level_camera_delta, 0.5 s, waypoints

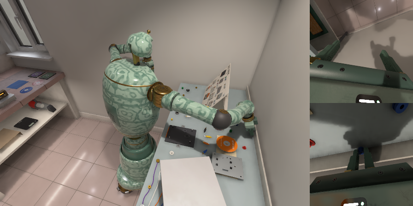R 567 827 686, 40 91 -12, 28 1 96, 15. L -94 723 1334, 1 100 1, -62 0 78, 110. Base. Camera 857, -3 63 78, 100 5 0

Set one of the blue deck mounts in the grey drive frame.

R500394501500500500495 L500500500 B500500500
